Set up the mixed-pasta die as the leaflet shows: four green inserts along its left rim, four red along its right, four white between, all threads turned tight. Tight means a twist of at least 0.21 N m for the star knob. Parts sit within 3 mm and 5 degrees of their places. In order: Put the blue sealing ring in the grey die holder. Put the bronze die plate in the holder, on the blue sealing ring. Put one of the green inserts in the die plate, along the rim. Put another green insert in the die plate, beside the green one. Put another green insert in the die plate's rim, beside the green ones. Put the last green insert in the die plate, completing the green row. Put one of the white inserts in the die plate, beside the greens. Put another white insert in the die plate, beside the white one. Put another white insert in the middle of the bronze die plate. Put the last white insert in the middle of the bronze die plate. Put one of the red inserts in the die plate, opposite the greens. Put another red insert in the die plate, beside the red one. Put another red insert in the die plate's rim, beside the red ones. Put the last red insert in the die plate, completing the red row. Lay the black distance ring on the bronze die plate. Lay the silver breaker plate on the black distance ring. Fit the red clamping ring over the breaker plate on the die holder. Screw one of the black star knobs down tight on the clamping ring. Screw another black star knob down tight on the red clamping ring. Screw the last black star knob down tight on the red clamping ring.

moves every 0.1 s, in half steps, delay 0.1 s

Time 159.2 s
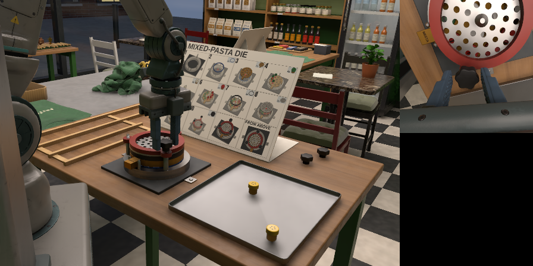C520 R480585450500600500557500582041e443460407

R500500500500406500500
R500500500500434500460
R500500500500470500500
hold
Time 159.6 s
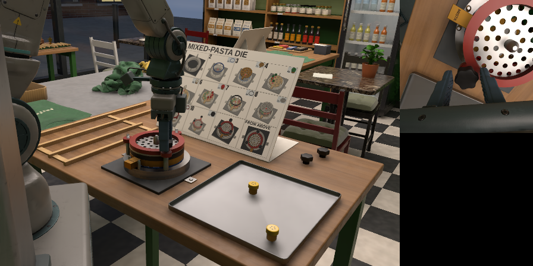C520 R481585450500600499501501600028e444460406

hold
R500500500500528500500
R500500500500574500500
R500500500500608500500
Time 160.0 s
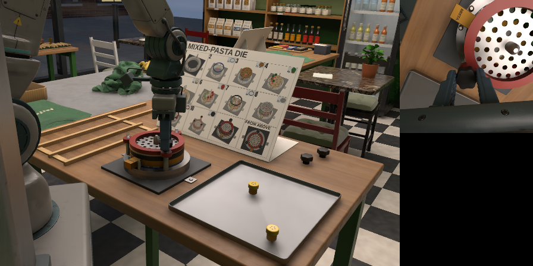C520 R481585450500600500515500599028e443460406

R500500500500618500500
R500500500500618500500
R499500498500618500500
R499500498500620500500
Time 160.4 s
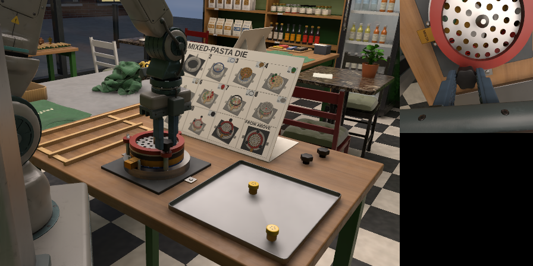C520 R480585450500600500586500551028e440460409

R499500498500620500500
R499500498500618500500
R499500498500620500500
R499500498500620500500
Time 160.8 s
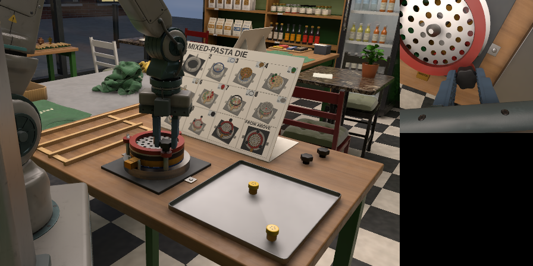C520 R481585450500600500594500465028e437461411

R499500498500618500500
R499500498500618500500
R499500498500620500500
R500500500500620500500
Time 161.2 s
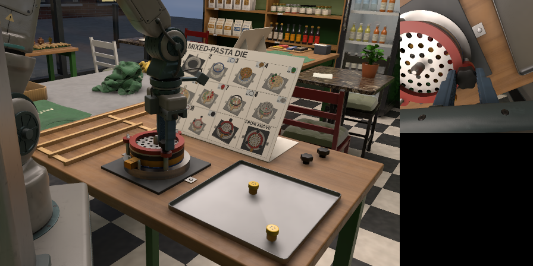C520 R481585450500600500531500405028e434461415

R500498500500618500500
R500498500502618499500
R500498500502620499500
R500498500502620499500
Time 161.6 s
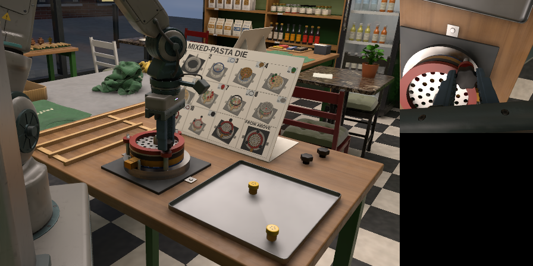C520 R480585450500600500445500416028e429463419

R500498500502618499500e466512528
R500498500502618499500
R500498500502618499500
R501498502502610499500
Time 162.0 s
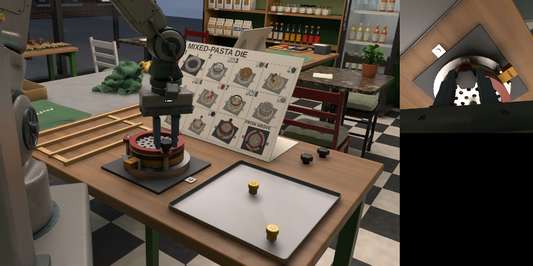C520 R480585450499600500400499491028e422466426

R501498502502594499500
R501498502502566499500
R501498502502530499500
hold
